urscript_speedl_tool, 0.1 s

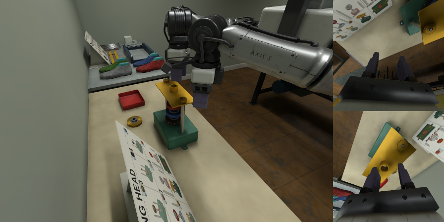R 38 252 566, 0 100 0, -38 0 -93, 45. L 93 252 394, 0 100 0, 30 0 96, 45. Base. Camera 572, -2 60 80, 100 4 0

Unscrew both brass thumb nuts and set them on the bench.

speedl(in_tool([0.000, 0.000, 0.000, 0.00, 0.00, 0.00]), a=5) # right
rq_move(133) # right
speedl(in_tool([0.000, 0.000, 0.000, 0.00, 0.00, 0.00]), a=5) # left
rq_move(132) # left
set_base([-0.041, -0.262, 0.10])
